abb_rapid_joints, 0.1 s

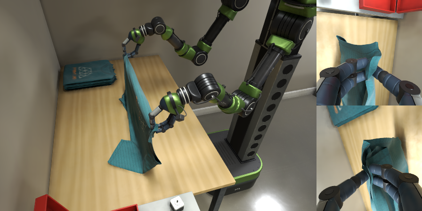R joints -4 25 111 -11 -64 -167, 718 -203 1129, 55 0 -84, -82 16 -54, 1, tips 0 -8 145, 12 8 145, -12 11 146. L joints 22 29 104 27 -65 157, 716 395 1127, 54 0 -84, 84 -9 54, 0, tips 0 9 145, 12 -9 146, -12 -8 145. Torso joints 639. Base. Camera 875 956 1716, -22 -74 -64, -96 28 1
T_ROB_R: MoveAbsJ [-3.7,24.9,111.4,-10.6,-63.7,-167.4], vmax, fine, tool0;
T_ROB_R: g_MoveTo 0.6;
T_ROB_R: Set_thumb [0.0,-8.1,144.9];
T_ROB_R: Set_index [11.5,8.1,145.0];
T_ROB_R: Set_middle [-11.5,10.9,146.5];
T_ROB_L: MoveAbsJ [21.6,28.8,104.5,26.5,-64.7,157.2], vmax, fine, tool0;
T_ROB_L: g_MoveTo 0.2;
T_ROB_L: Set_thumb [0.0,8.6,144.7];
T_ROB_L: Set_index [11.5,-9.3,145.9];
T_ROB_L: Set_middle [-11.5,-8.0,145.2];
Set_torso [638.7];
Set_base [0.0,0.0,0.0];

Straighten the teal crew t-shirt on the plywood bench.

T_ROB_R: MoveAbsJ [-3.7,24.8,111.7,-10.6,-63.8,-167.5], vmax, fine, tool0;
T_ROB_R: g_MoveTo 0.0;
T_ROB_R: Set_thumb [0.0,23.9,123.4];
T_ROB_R: Set_index [11.5,-15.3,132.5];
T_ROB_R: Set_middle [-11.5,-16.1,132.7];
T_ROB_L: MoveAbsJ [21.7,28.7,104.8,26.5,-64.8,157.3], vmax, fine, tool0;
T_ROB_L: g_MoveTo 0.0;
T_ROB_L: Set_thumb [0.0,-23.0,123.6];
T_ROB_L: Set_index [11.5,16.6,132.8];
T_ROB_L: Set_middle [-11.5,16.7,132.7];
Set_base [0.3,0.0,0.0];
